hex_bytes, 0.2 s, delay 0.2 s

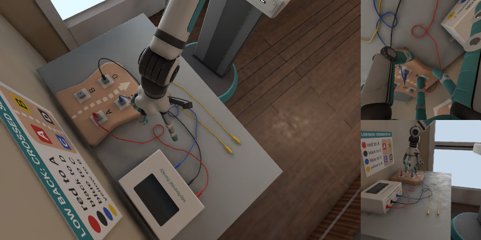R -29 607 203, -10 99 -9, -92 -12 -38, 51, tips 0 -33 146, 113 -37 129, 20 27 147, -20 27 146, -113 -37 129. Base. Camera 804, 11 95 28, 99 -11 0

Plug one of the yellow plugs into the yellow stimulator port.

90859E85E8337D0A89ADF800800800800800800800800800800800800800800800800800800
